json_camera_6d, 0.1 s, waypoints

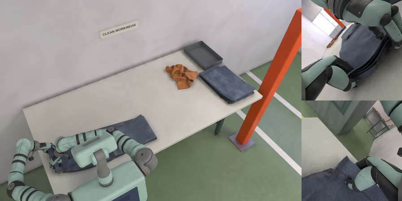R -572 409 1675, 9 60 79, -85 46 -25, 9, tips 13 32 102, 18 53 104, 3 55 104. L -643 332 1740, 9 60 79, -85 46 -25, 9, tips 14 -34 102, 18 -54 104, 3 -57 104. Base. Camera 1554, 3 -66 -75
{"right": {"position": [-0.572, 0.409, 1.675], "rotation": [0.512, 0.655, -0.555, -0.854, 0.456, -0.249], "gripper": 0.009, "thumb": [0.013, 0.032, 0.102], "index": [0.018, 0.053, 0.104], "middle": [0.003, 0.055, 0.104]}, "left": {"position": [-0.643, 0.332, 1.740], "rotation": [0.521, 0.651, -0.553, -0.849, 0.465, -0.252], "gripper": 0.009, "thumb": [0.014, -0.034, 0.102], "index": [0.018, -0.054, 0.104], "middle": [0.003, -0.057, 0.104]}, "base": [0.000, 0.000, 0.000]}

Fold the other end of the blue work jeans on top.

{"right": {"position": [-0.568, 0.408, 1.679], "rotation": [0.512, 0.654, -0.557, -0.854, 0.458, -0.248], "gripper": 0.000, "thumb": [0.014, 0.041, 0.099], "index": [0.017, 0.044, 0.101], "middle": [0.003, 0.051, 0.103]}, "left": {"position": [-0.639, 0.332, 1.746], "rotation": [0.518, 0.648, -0.559, -0.851, 0.453, -0.265], "gripper": 0.000, "thumb": [0.014, -0.043, 0.099], "index": [0.017, -0.045, 0.102], "middle": [0.004, -0.052, 0.103]}, "base": [0.000, 0.001, 0.000]}
